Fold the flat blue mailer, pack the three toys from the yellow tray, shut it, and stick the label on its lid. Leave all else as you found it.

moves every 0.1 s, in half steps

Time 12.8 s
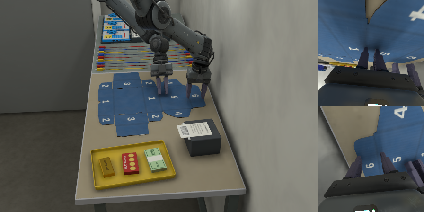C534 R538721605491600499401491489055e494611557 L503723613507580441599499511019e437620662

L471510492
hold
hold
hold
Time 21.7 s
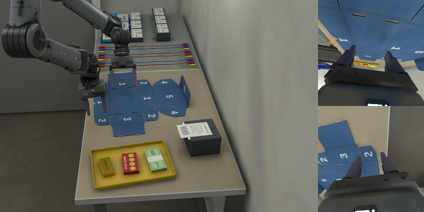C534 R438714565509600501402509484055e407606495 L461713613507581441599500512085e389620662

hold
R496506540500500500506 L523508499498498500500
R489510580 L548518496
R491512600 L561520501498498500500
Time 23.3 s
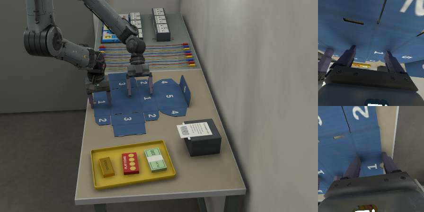C534 R438725593506600501402506484063e411618522 L479723612510578438599500516084e415619663

R528462504
R534452505 L480524500504500501500
R538450506
R535466507
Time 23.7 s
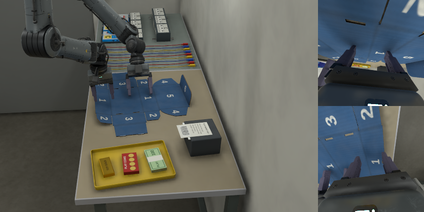C534 R443715594508600501402508484061e411617519 L478723612510578438599500516084e415619663

R516486503 L480524500
R457498493
R430506485
R447538489
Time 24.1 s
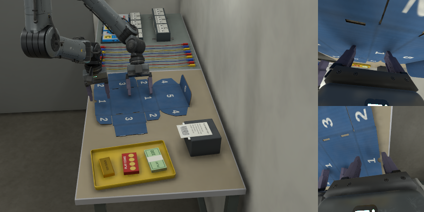C534 R437715593509600501402509485061e411616516 L478723612510578438599500516084e415619663

R484566497
R513546505
R525510505
R522486503
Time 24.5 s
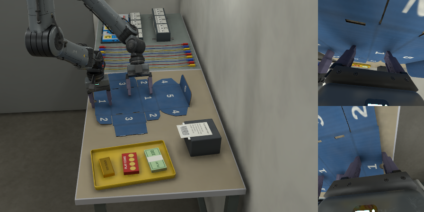C534 R438724593508600501402509484062e412618521 L478723612510578438599500516084e415619663

R514472501
R520466502
R526464503
R534466503
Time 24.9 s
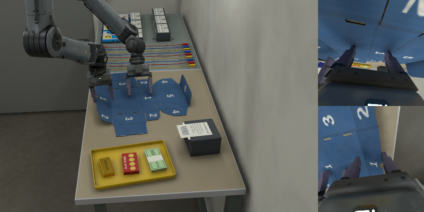C534 R441717594508600501402508484062e412617519 L478723612510578438599500516084e415619663

R544468505501502496500
R550468506502502488500
R554468507505502478500
R552478505503502476500
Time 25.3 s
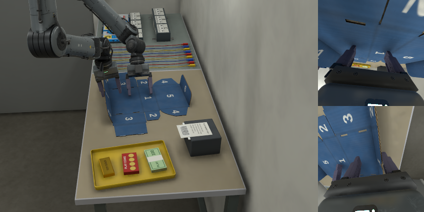C534 R451710595517599503403517484062e416616516 L478723612510578438599500516084e415619663

R552490505503500478500
R554504507504500480500
R552520507504500482500
R546538506501500488500
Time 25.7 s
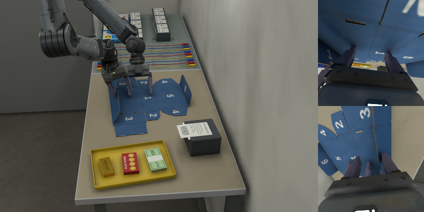C534 R462712597529596505406530485061e424616517 L478723612510578438599500516084e415619663

R538550504
R520536500
R509524498500502498500
hold
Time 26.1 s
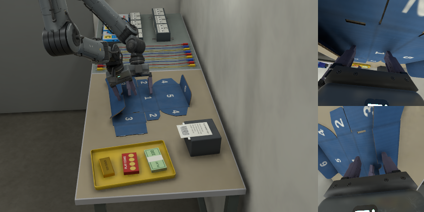C534 R466716598528596505405529485061e425617522 L478723612510578438599500516084e415619663

R502514498
R491494496
R473472492
R455464490499500504500
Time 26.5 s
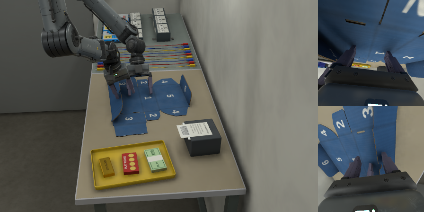C534 R462712597529596505406529485061e425616519 L478723612510578438599500516084e414619663

R443470490497500514500
R435488490496500518500
R431498489498500520500
R449480491499500514500
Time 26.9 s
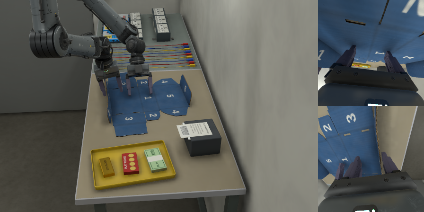C534 R449709595516599503403516484061e417616516 L478723612510578438599500516084e414619663

R468460487499500506473
R464462458498500508500
R448478426498500512500
R439498403498500512500
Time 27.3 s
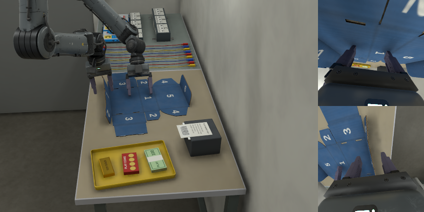C534 R441702584510600502402510484050e410612506 L478723612510578438599500516084e414619663

R438512399498500512500
R436518397497500514500
R440516406497500514500
R461510441
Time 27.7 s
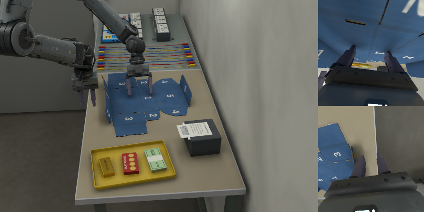C534 R429705563501600500401500484034e399603493 L478723612510578438599500516084e414619663

R486504481
hold
hold
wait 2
R494502499
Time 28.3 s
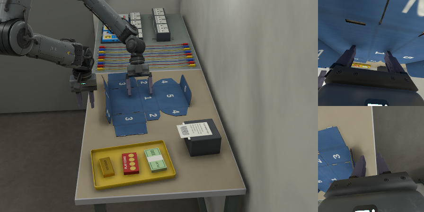C534 R429705562500600500401500484034e399602492 L478723612510578438599500516084e414619663

R492502498
hold
hold
hold
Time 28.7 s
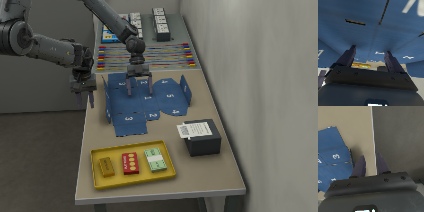C534 R428706562500600500401500484034e399602492 L478723612510578438599500516084e414619663

R501522494 L485520503
R506546491500498502500 L489518506
R504560493 L491518506
R508562493502498500500
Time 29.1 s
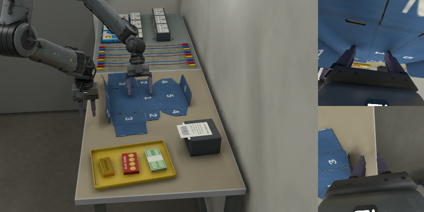C534 R430716560500600500401500483034e400605495 L478723612510578438599500516084e415619663

R531544498
R561520503
R572504509
R565500512
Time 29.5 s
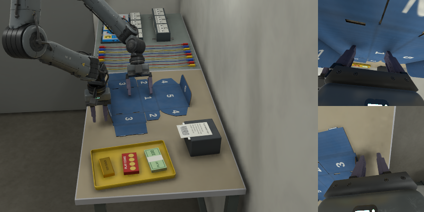C534 R441720561500600500402500483034e405609500 L478723612510578438599500516084e415619663

R553500521
R542502533
R525500546
R509500555
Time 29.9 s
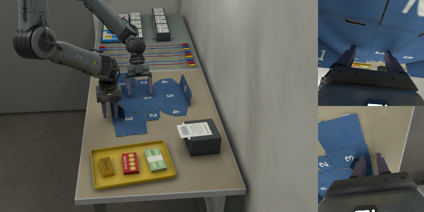C534 R451720569500600500401500483034e410613507 L478723612510578438599500516084e415619663

R496500558
R490500555500500500475
R489500545
R486500538
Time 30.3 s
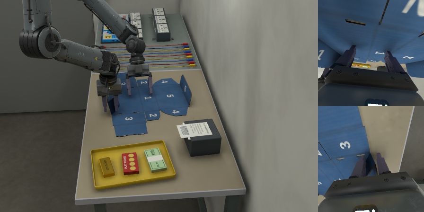C534 R449720579500600500401500483034e411615514 L478723612510578438599500516084e415619663

R490502520
hold
hold
hold
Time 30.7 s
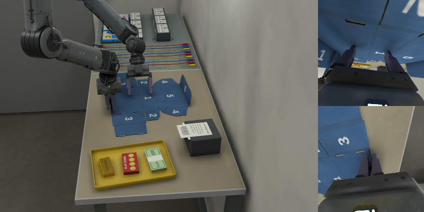C534 R449720581500600500401501483012e412616516 L478723612510578438599500516085e415619663

hold
hold
R493500496498498502497
R493500496498498502524
hold
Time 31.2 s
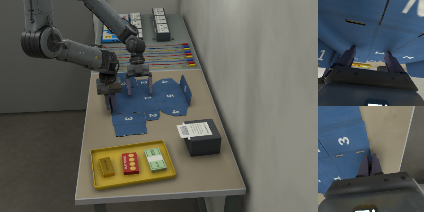C534 R449720581501600500401501483012e412616515 L478723612510578438599500516085e415619663

hold
hold
hold
hold
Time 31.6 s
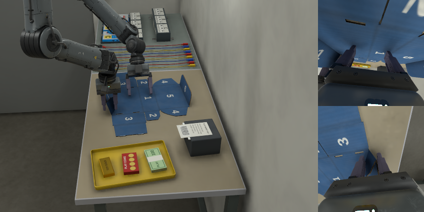C534 R448720581500600500402500483036e412616515 L478723612510578438599500516085e415619663

hold
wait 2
R500494498
R503482495
R504454493
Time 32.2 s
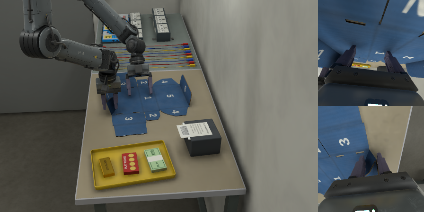C534 R449719580500600499402500483036e411616514 L478723612510578438599500516085e415619663

R501428494
R501424494
R504438493500502500519
R516466481500504500500
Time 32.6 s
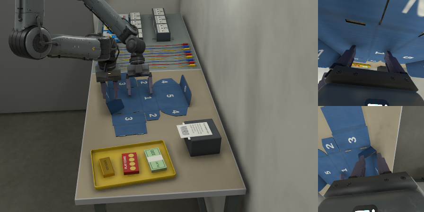C534 R450703579500600500401500483036e404614511 L478723612510578438599500516085e415619663

R528490465502512502500
R535500458502530502500
R535504460502548502500e462506533
R542506468502556502500
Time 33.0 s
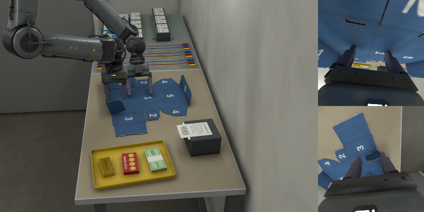C534 R458702570499600501400499505055e398614515 L478723612510578438599500516085e415619663

R544510475502556502500
R548514484502556502500
R550516494502556502500
R550518504502556502500
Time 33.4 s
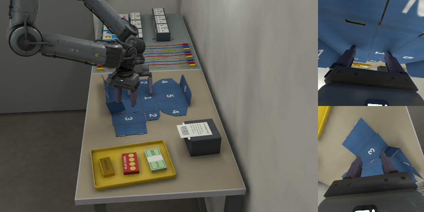C534 R467704566498600503409497542055e397617526 L478723612510578438599500516085e415619663

R549522510502556502500
R550522515502556502500
R550522517502556502500
R547522518502556502500
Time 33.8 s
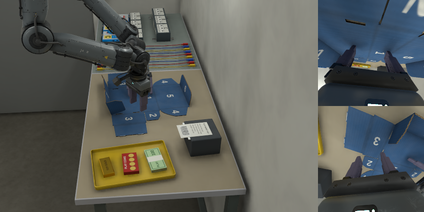C534 R480710569497600506440493580055e404620536 L478723612510578438599500516085e415619663

R548522516502556502500
R548524516502556502500
R544522515502552502500
R524512511500532502500
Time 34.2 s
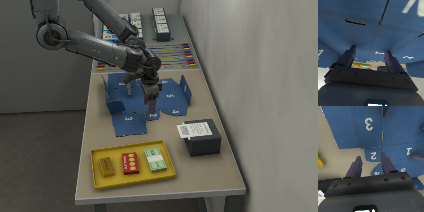C534 R490715573498600509479491597055e413620545 L478723612510578438599500516085e415619663

R507504504500510500500
hold
hold
hold
R498500502
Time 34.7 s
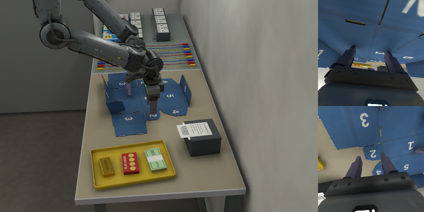C534 R492715573499600509483491598055e414620546 L478723612510578438599500516085e415619663

hold
R500500502
hold
R500500502
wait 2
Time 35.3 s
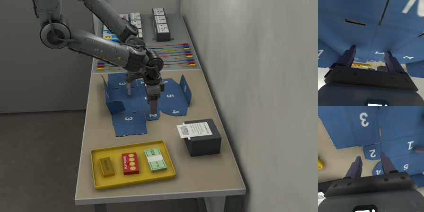C534 R492715573499600509483491598055e414620546 L478723612510578438599500516085e415619663

R500530500 L491518502
R500556500 L490518500
R500548500
R498528502
